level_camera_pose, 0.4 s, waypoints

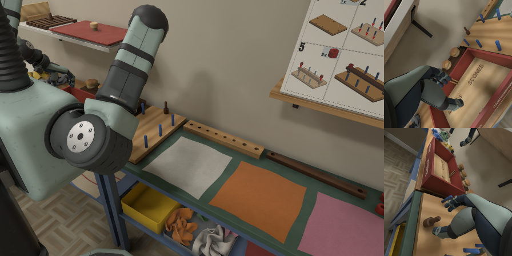R -277 586 794, -5 100 1, -36 -2 93, 50, tips 12 8 105, 20 71 105, 5 70 105, -8 34 55. L -515 493 967, 0 100 -1, -67 -1 -74, 50, tips 13 -8 105, 18 -70 105, 3 -71 105, -10 -71 102. Base. Camera 694, 1 58 81, 100 -2 0
R431647448495600501464498593050t500500500i500500500m500500500r500500500 L371623492500600499433499426050t500500500i500500500m500500500r500500500 B500500500

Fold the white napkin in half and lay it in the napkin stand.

R443641449496600501455497589050 L384626487500600499417499445050
